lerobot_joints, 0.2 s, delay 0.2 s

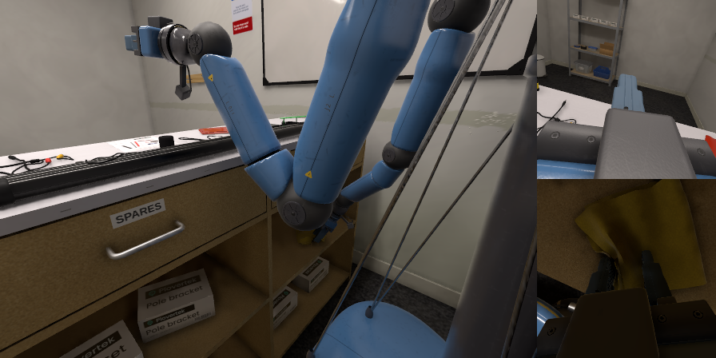R joints 23 8 41 38 -37 -87, 450 -280 420, 41 23 -88, 57 -82 6, 38. L joints 12 10 141 1 -54 0, 575 323 1145, 97 20 12, 20 -98 0, 0. Torso joints 543. Camera -40 567 1041, 64 -69 -34, -74 -67 -2
{"right_j1.pos": 22.7, "right_j2.pos": 7.8, "right_j3.pos": 41.2, "right_j4.pos": 38.1, "right_j5.pos": -37.0, "right_j6.pos": -86.9, "right_grip.pos": 40, "left_j1.pos": 12.3, "left_j2.pos": 10.3, "left_j3.pos": 141.0, "left_j4.pos": 0.6, "left_j5.pos": -54.2, "left_j6.pos": -0.2, "left_grip.pos": 0, "t1.pos": 542.6}

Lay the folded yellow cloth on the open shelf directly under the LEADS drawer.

{"right_j1.pos": 23.1, "right_j2.pos": 4.2, "right_j3.pos": 50.3, "right_j4.pos": 34.2, "right_j5.pos": -42.2, "right_j6.pos": -82.2, "right_grip.pos": 44, "left_j1.pos": 12.4, "left_j2.pos": 10.4, "left_j3.pos": 141.1, "left_j4.pos": 0.7, "left_j5.pos": -54.3, "left_j6.pos": -0.2, "left_grip.pos": 0, "t1.pos": 542.4}
